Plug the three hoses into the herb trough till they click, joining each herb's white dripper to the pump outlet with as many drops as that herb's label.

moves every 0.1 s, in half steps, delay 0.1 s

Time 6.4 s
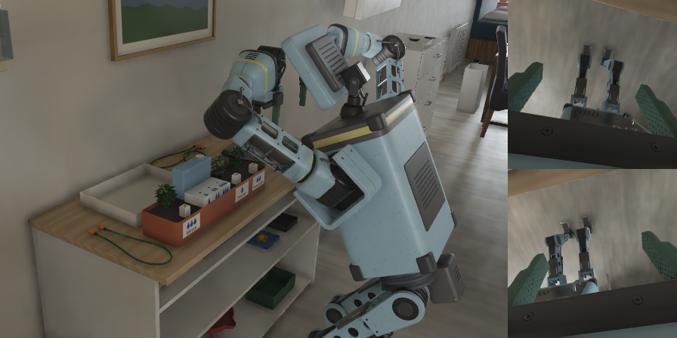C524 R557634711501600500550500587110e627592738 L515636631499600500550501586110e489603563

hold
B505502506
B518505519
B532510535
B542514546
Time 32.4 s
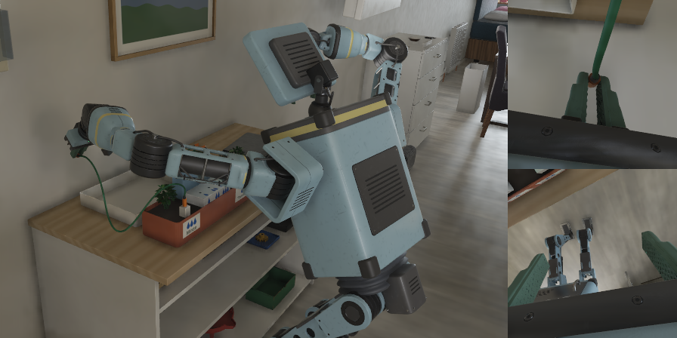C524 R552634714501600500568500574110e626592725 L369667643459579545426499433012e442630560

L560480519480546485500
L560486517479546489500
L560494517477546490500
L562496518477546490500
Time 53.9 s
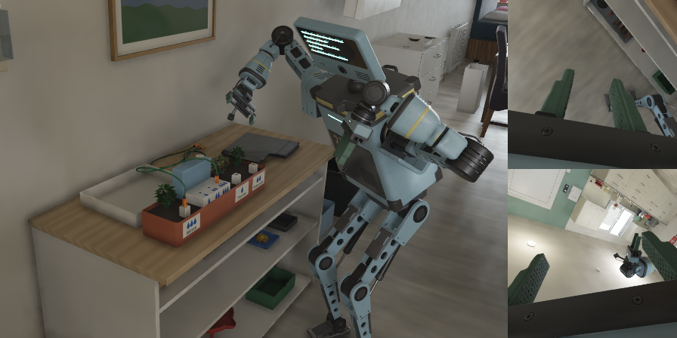C524 R495653730499502400573568501110e536602827 L569646603463593497492500600043e653632581

hold
hold
hold
hold
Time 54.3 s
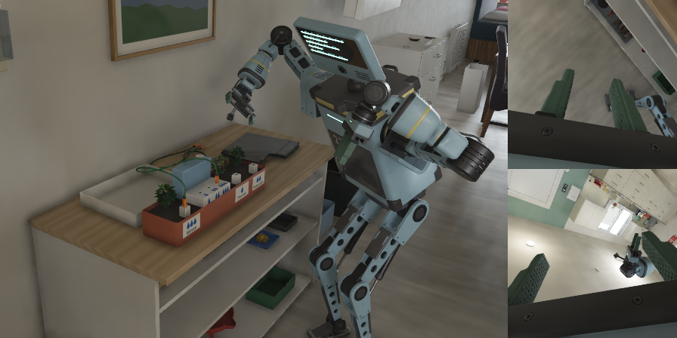C524 R494653730499502400573568501110e535602827 L569646603463593497492500600043e653632581

hold
hold
R491498503500504502500
R475496506499510504500
R455492513497518506500e507518521
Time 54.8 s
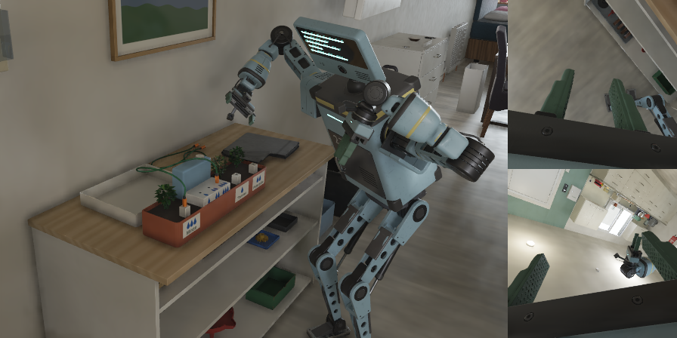C524 R493653731497502400572569499110e536602828 L569646603463593497492500600043e653632581

R438490521497526506500e512528530
R422488533497534508500e513536536
R409488541497540506500e514544541
R401490550498544502500e514554543
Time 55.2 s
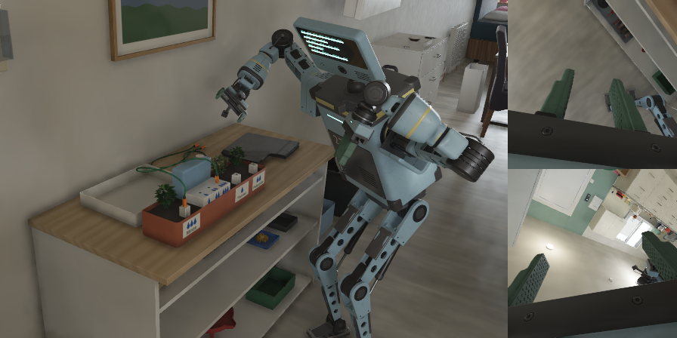C524 R479651736476499403567572483110e538610835 L569646603463593497492500600043e653632581

R396498557498546498500e510566540
R397504561497544493500e506574537
R406514560498542488500e503580533
R413524555499538482500e498584526
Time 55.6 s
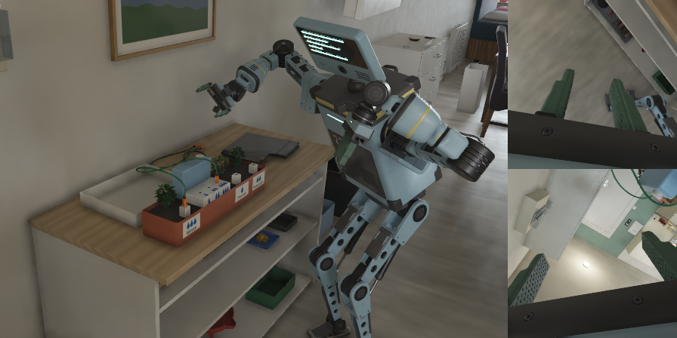C524 R456651748446499416560569461110e540625843 L569647603463593497492500600043e653632581

R427536541498530475500e489592517
R442546523499520469500e482592509
R457546503497510467500e474582496
R470548483497500467500e470580487
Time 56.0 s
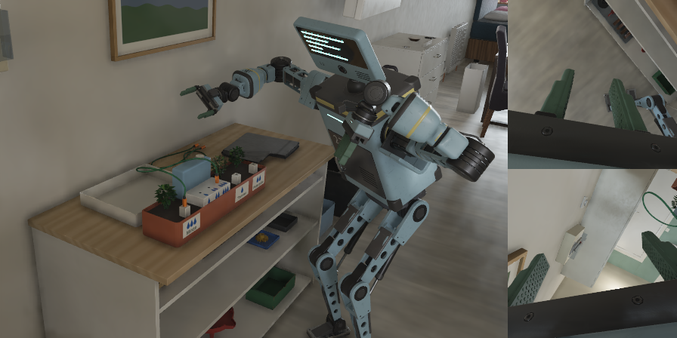C524 R442659755432511427564557448110e536644845 L569646603463593497492500600043e653632581

R485542465499492467500e467574479
R502532448499484469500e462562470
R514522437498478475500e464552468
R522514435495474479500e463544464
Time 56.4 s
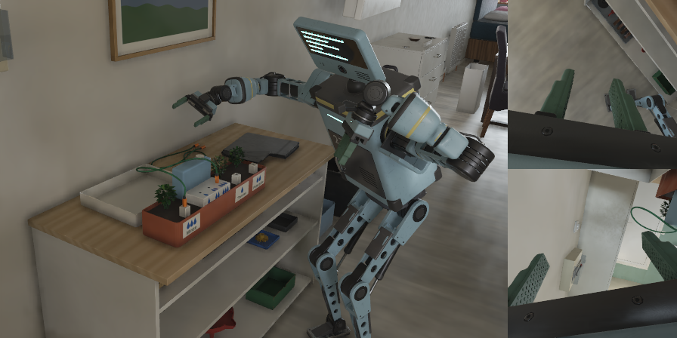C524 R440667745443524422580539454110e528658839 L569647603463593497492500600043e653632581

R526506437497474481500e469536467
R529500442498474486500e471528467
R528496452498476490500e476522472
R522494465497482493500e483514479
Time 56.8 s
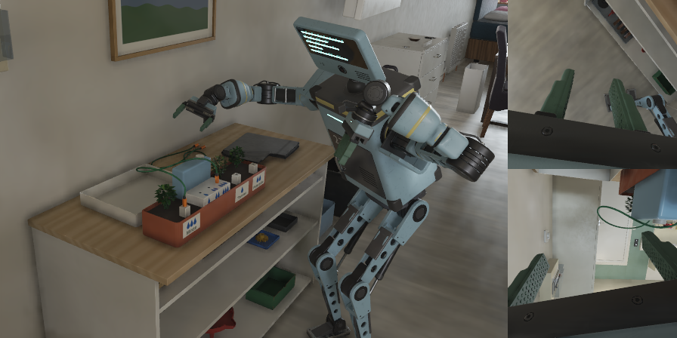C524 R446668732462529412591527470110e522665832 L569646603463593497492500600043e653632581

R514496476498488498500
R506496489
R502500498
hold
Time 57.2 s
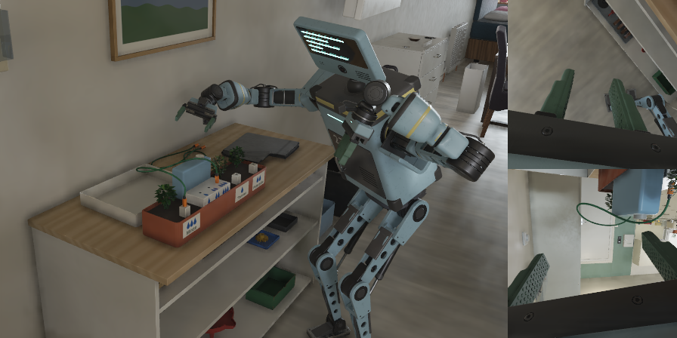C524 R448667728469528409594525476110e520666830 L569646603463593497492500600043e653632581

hold
hold
R501522504503498496488
R502548510507494491462
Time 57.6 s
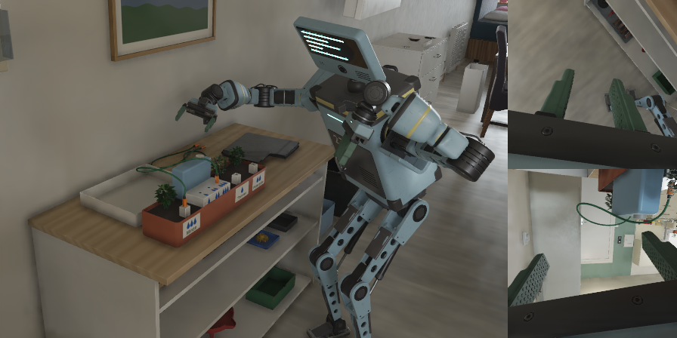C524 R448669728470529409594525477104e521666830 L569646603463593497492500600043e653632581

R504578515519488483500
R505598519528480476460
R507610519532474475469
R505610517532474477481
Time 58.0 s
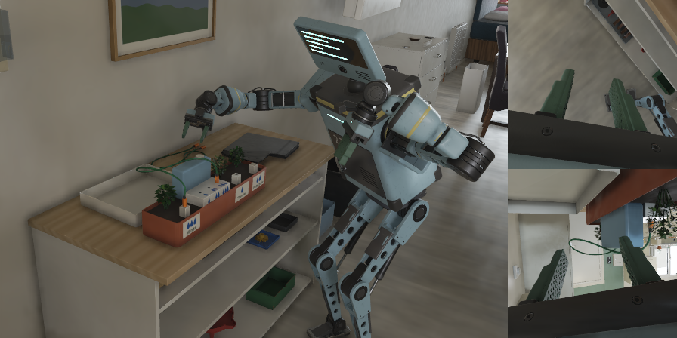C524 R449689732488548413599512494047e518670825 L569646603463593497492500600043e653632581

R504606513532474479500
R505594509527476482500
R503568505516486490500
R502544502507494497500
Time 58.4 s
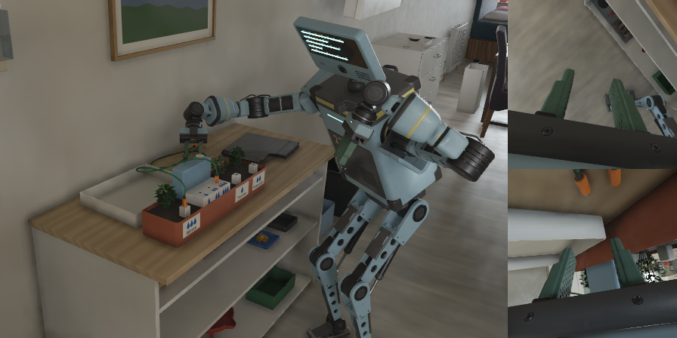C524 R450709733509564423599500511042e512675815 L569647603463593497492500600043e653632581

R500522502
R500508500
hold
hold
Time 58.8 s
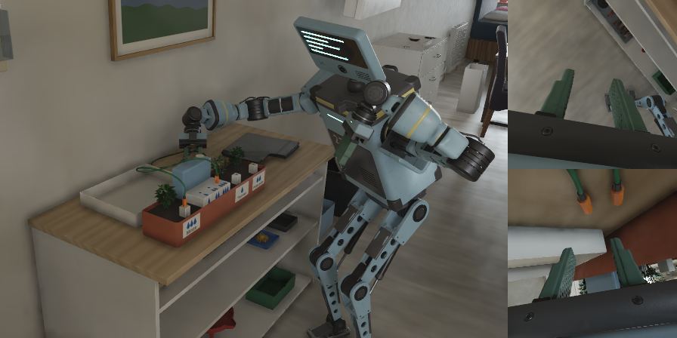C524 R450712734510564424599499512042e512676814 L569646603463593497492500600043e653632581

R500512500500500500488e500498502
R502526500
R502538500500498500500
R500544500500496502500
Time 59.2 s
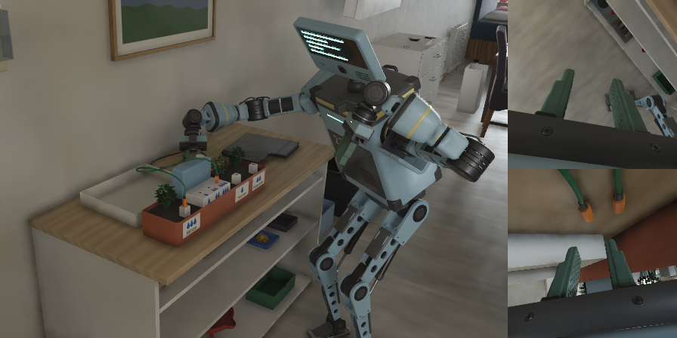C524 R451717734510564424599499513030e512677814 L569646603463593497492500600043e653632581

R500544500500496502500
R500538500500498500500
R502528500
R500518500
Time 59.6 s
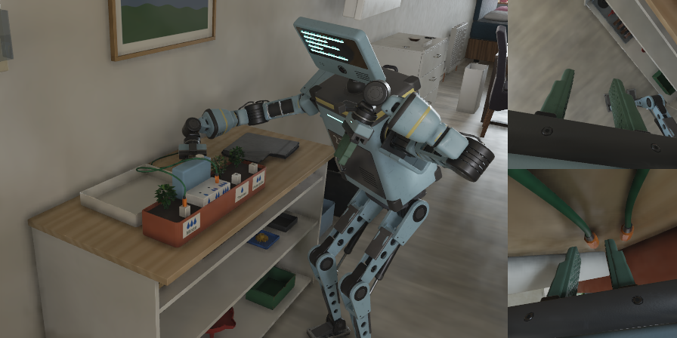C524 R451725734511564424599500515030e513681812 L569646603463593497492500600043e653632581

hold
R500502500
R500500500500500500470
hold
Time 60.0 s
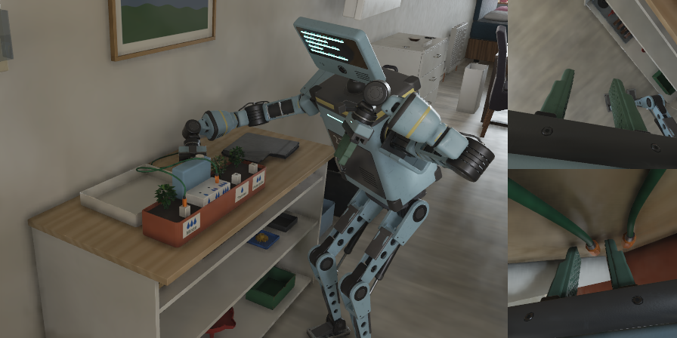C524 R451726734511564424599500514026e513681811 L569646603463593497492500600043e653632581

hold
hold
hold
hold
R500482500
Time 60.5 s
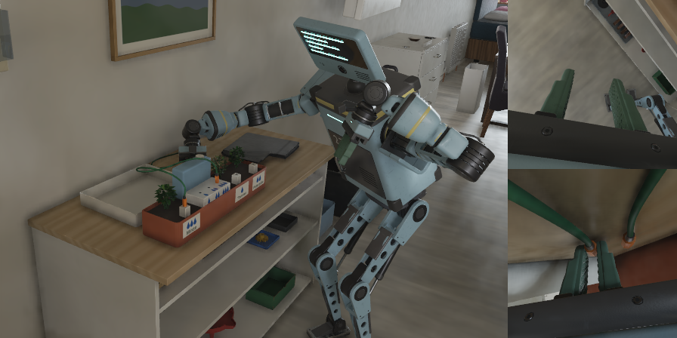C524 R451726734511564424599500515012e513681811 L569646603463593497492500600043e653632581

R500460500
R498428502
R498400502
R500384500
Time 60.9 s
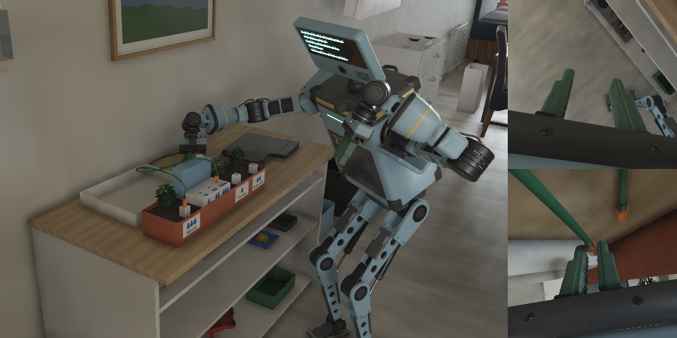C524 R450711734511564424599500514012e512676814 L569646603463593497492500600043e653632581

R502382500502500498500e487450508
R503382496508492501500
R501386494516484502500
R503404482525476506500
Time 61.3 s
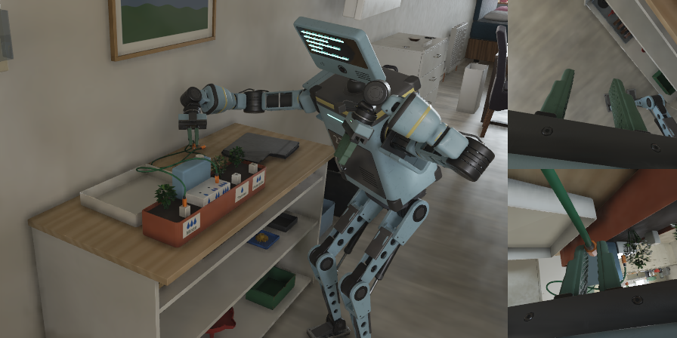C524 R451686733515569429598500520012e507666811 L569646603463593497492500600043e653632581

R504418474531470509500
R507432465533466511500
R509442457534466513500
R510452447534466515500
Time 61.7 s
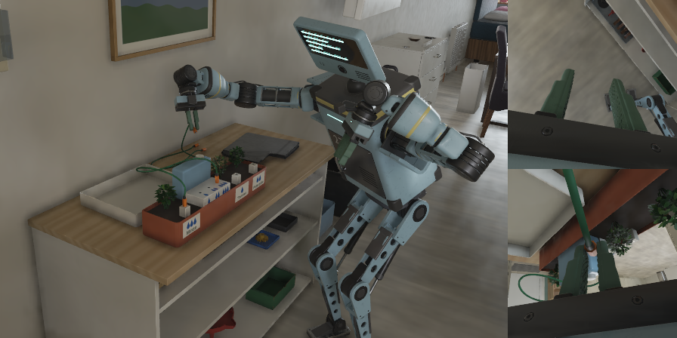C524 R452670726523585452590500543012e499653793 L569647603463593497492500600043e653632581

R511460439532466517500e484436408
R512472433529466519500e493432416
R511480431529466523500e500432419
R511488429527466524500e505444418
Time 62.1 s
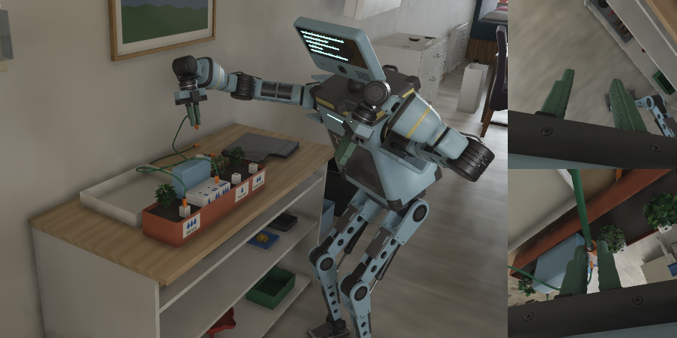C524 R455664712518596479576499565012e496639774 L569646603463593497492500600043e653632581

R511492427524466526500e510452423
R513498427524466526500e516462424
R513496427522466528500
R511498427520466529500
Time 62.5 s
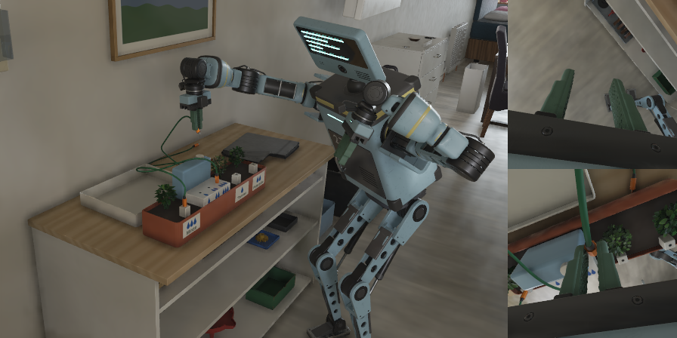C524 R458662696502600500558499582012e500630757 L569647603463593497492500600043e653632581

R511496427517466531500
R511496429515466533500
R511496429513466534500
R509498427511466534500
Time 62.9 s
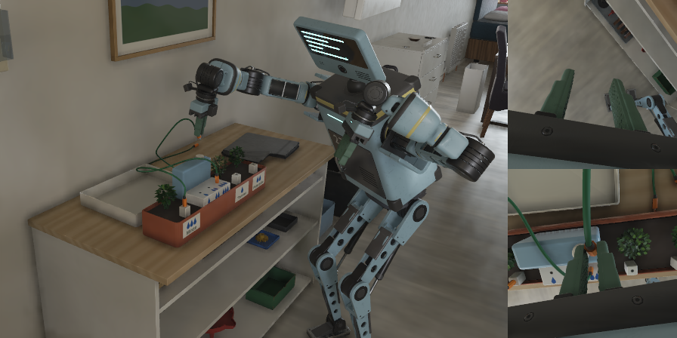C524 R460662681476597509535500594012e504628745 L569646603463593497492500600043e653632581

R509498429509466534500
R509500429507466535500e517490470
R509506429504466537500e514492476
R510518423503466535500e512506472
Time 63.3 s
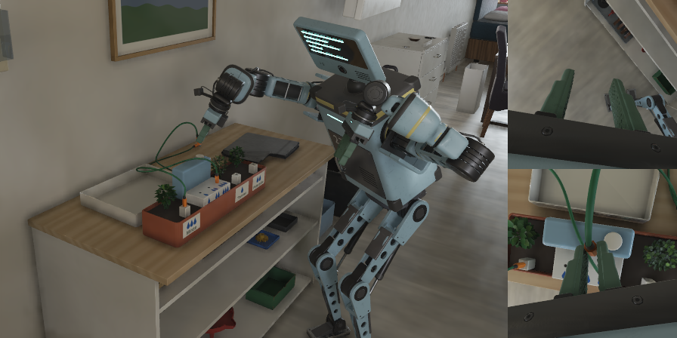C524 R462662665449586505510500600012e508626737 L569647603463593497492500600043e653632581

R509534418501468533500e509530465
R508564424498476524500e508542463
R507588440498486514500
R503592466
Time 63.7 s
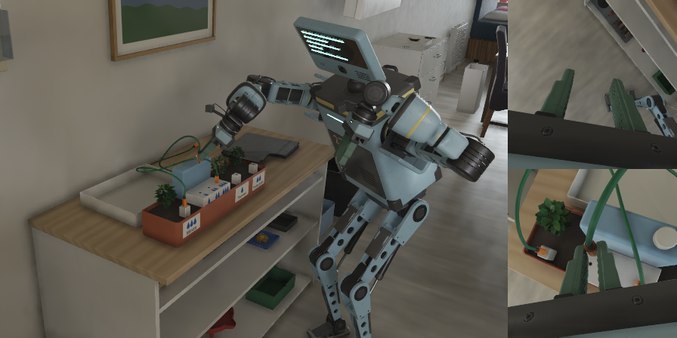C524 R464675649435576494492500600012e510634729 L569647603463593497492500600043e653632581

R502584486500498502500
R500558498
R502536500
R500518500
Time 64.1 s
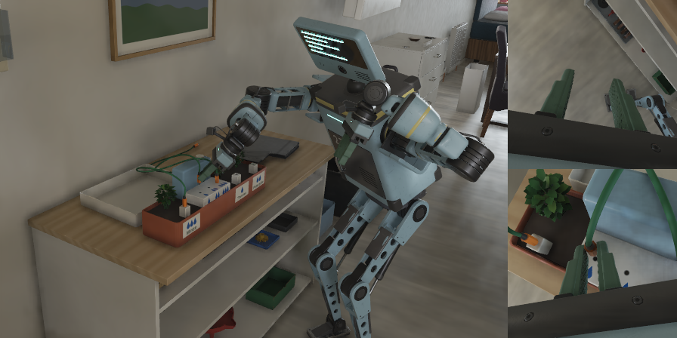C524 R465688648434575494491500600012e510642728 L569646603463593497492500600043e653632581

R500506500
hold
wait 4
R502506498
R505514497
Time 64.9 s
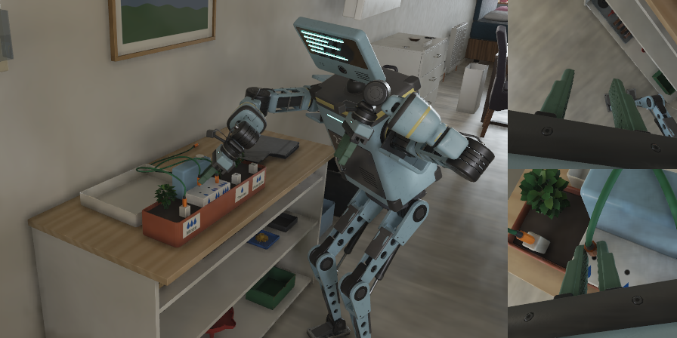C524 R465689648434575494491500600012e510643728 L569646603463593497492500600043e653632581

R505520495
R503520496
R500522500
R500522500
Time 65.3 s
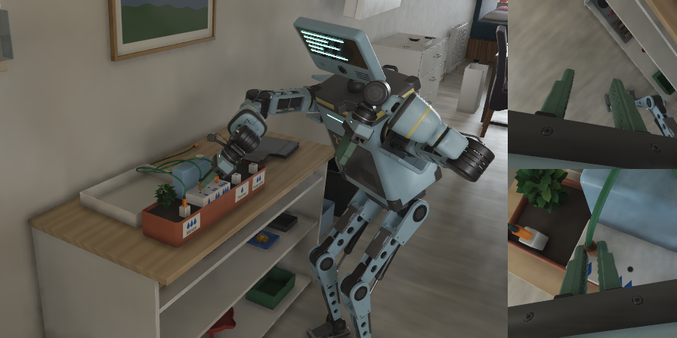C524 R466693647434575494491500600012e510645727 L569646603463593497492500600043e653632581

R500516500
hold
hold
hold
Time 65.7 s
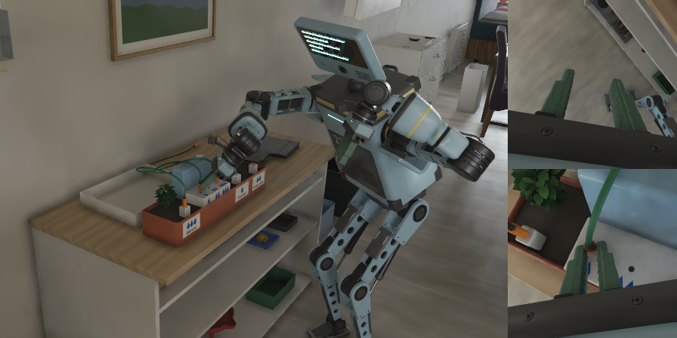C524 R466694647433574493491501600012e510646727 L569646603463593497492500600043e653632581

R500518500e502498500
R498522500e502500500
R498524500e500510498
R498526500
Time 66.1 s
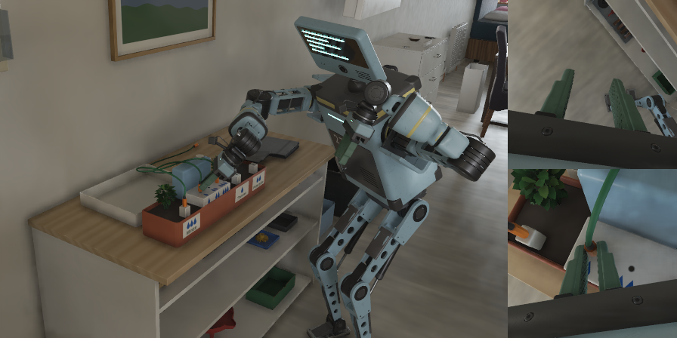C524 R466695647433574493491501600012e511645727 L570647603463593497492500600043e653632581

hold
R498524500501500496500
hold
hold
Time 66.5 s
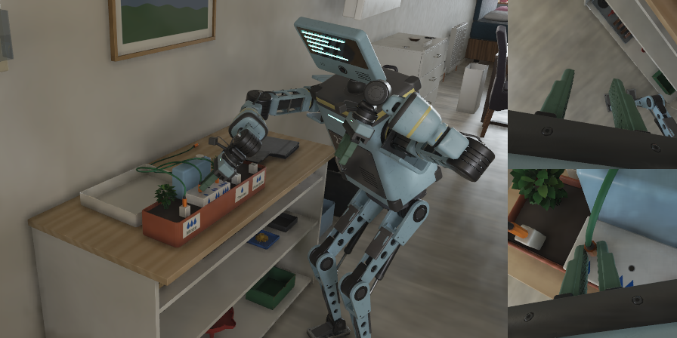C524 R466695647432573493491501600012e510646727 L570646603463593497492500600043e653632581

R498528500
R498534502
R498538502
R498540502
R498544500
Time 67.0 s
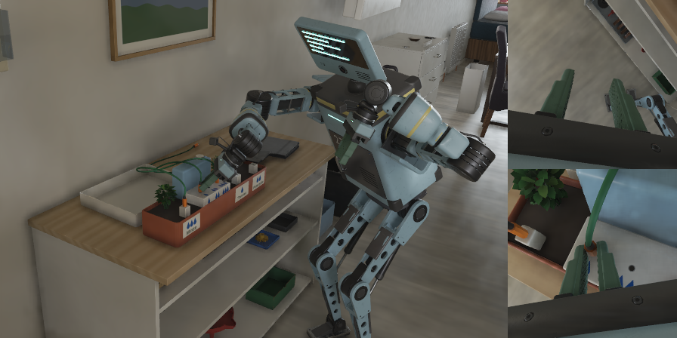C524 R466695647431572493491501600012e510646727 L570646603463593497492500600043e653632581

R498546500
hold
hold
hold
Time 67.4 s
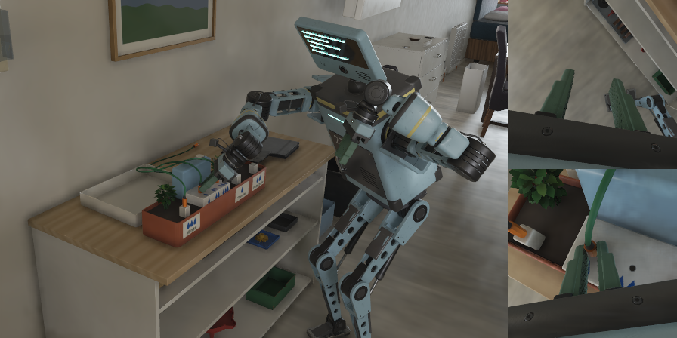C524 R466696647431572493491501600012e510647727 L570646603463593497492500600043e653632581

R500522502
R500510500
R502502500
R502496500
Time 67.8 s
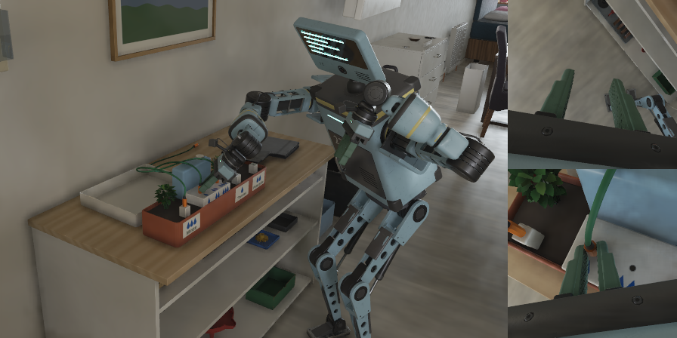C524 R466696647433574494491500600012e510646727 L569647603463593497492500600043e652632581

R502494500
hold
hold
R500496500500500500510
R500498500500502500512
